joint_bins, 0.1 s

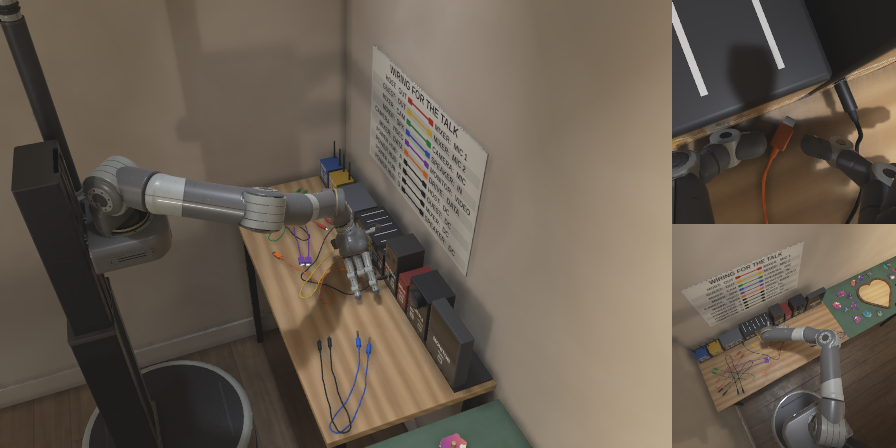R joints 39 88 57 88 82 -68 15, 734 -62 17, 35 -24 -90, -40 -91 9, 32, tips 0 -29 158, 30 125 157, 0 27 160, -30 122 160. Torso joints 920. Base. Camera 155 -1349 1382, 26 72 -64, 94 -35 -1

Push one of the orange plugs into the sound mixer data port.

127 128 127 127 128 129 128 54 128 128 128 128 128 128 128 128 128 128 128 128 127 128 128 128
